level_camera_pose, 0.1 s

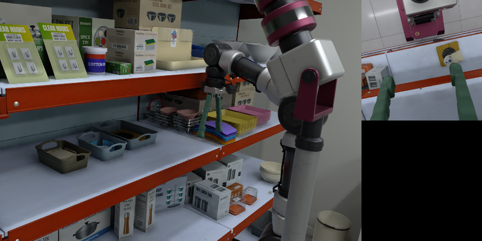R 128 334 1133, 0 100 0, -63 0 -78, 96. Camera 1691, 2 26 97, 100 -8 0
R532583533500600500437500422096

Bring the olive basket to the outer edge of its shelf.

R532588533500600500437500422096
